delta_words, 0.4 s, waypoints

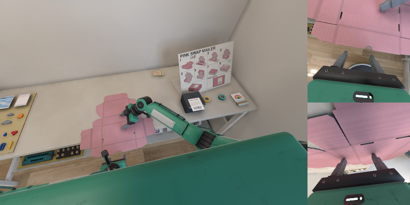R -194 730 369, -69 70 -16, 22 0 -98, 80. L -200 765 158, -12 82 56, 98 0 22, 70. Base. Head -12 55. Camera 1547, 0 82 57, 100 0 0

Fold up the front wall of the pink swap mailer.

R down 9 tipright 1 L left 5 up 14 away 21 B500500500
